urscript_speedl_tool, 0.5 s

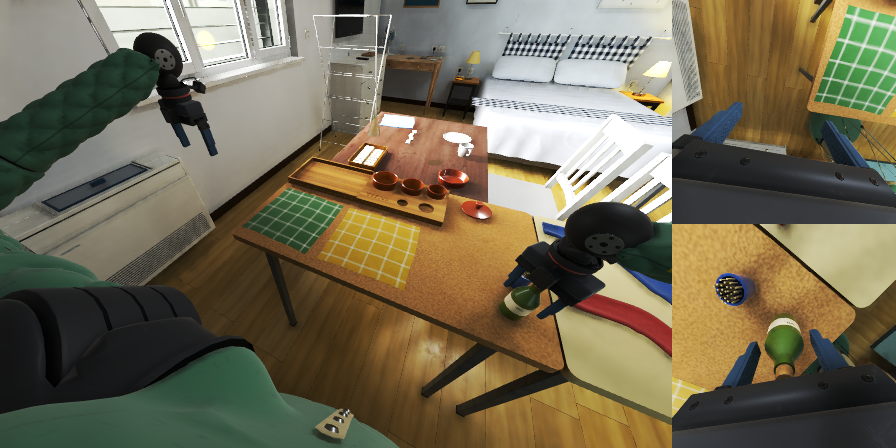R 419 457 245, 0 100 0, 37 0 -93, 70. L -399 286 625, 0 100 0, 88 0 -48, 110. Base. Camera 526, 0 69 72, 100 0 0

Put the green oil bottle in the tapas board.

speedl(in_tool([0.001, 0.000, 0.016, 0.00, 0.00, 0.00]), a=5) # right
rq_move(186) # right
speedl(in_tool([0.000, 0.000, 0.000, 0.00, 0.00, 0.00]), a=5) # left
rq_move(0) # left
set_base([0.000, 0.000, 0.000])
